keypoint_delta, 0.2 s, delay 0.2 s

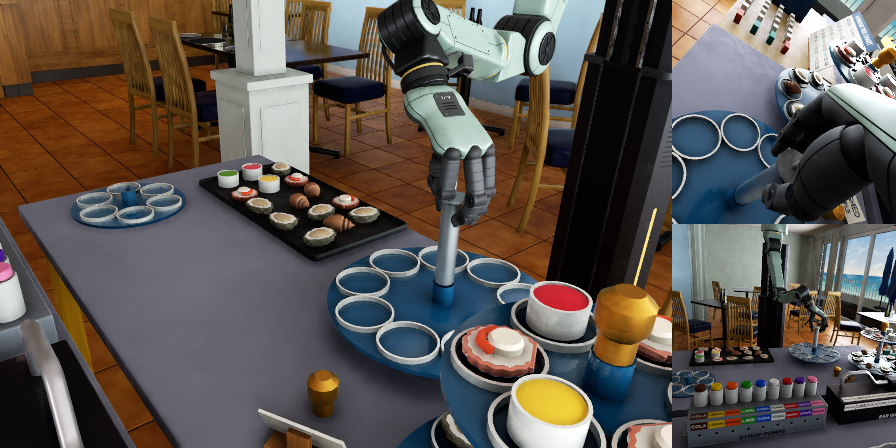R 169 316 732, -1 100 0, 42 0 -91, 31, tips 20 31 149, 30 81 150, 8 81 150, -13 49 80. Base. Camera 517, 1 43 90, 100 -1 0

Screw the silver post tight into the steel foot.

R499500500474499481528499519t500500500i500500500m500501500r500500499 B500500500
